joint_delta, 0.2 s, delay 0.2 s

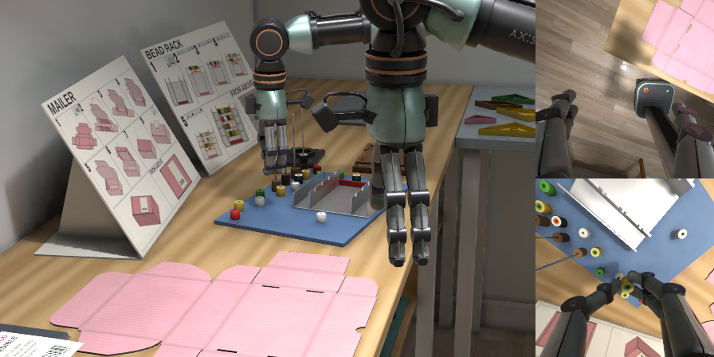R joints 9 18 75 18 -85 -107, 462 -373 94, 1 -1 -100, -21 98 -1, 7, tips 0 -12 145, 12 11 146, -12 13 146. L joints -2 36 115 38 -108 105, 396 364 261, 0 0 -100, 0 -100 0, 126, tips 0 75 145, 12 -74 147, -12 -74 147. Torso joints 931. Base. Camera 586 1206 599, -7 -95 -32, -100 8 -2

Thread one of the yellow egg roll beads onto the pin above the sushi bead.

R384677664683462528493t500508497i500495498m500494498 L501498499498499499500 B500500500
